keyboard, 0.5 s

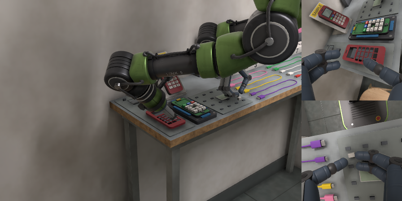R 289 519 1131, 23 96 -18, -84 10 -53, 13, tips 0 -16 129, 12 14 131, -12 14 131. L 13 450 951, 19 52 84, 68 55 -49, 40, tips 0 29 130, 12 -28 131, -12 -28 131. Base. Camera 534, -1 42 91, 100 3 0

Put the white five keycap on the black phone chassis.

R> f5 x11 thumb 0 6 0 index 0 -5 0 middle 0 -5 0
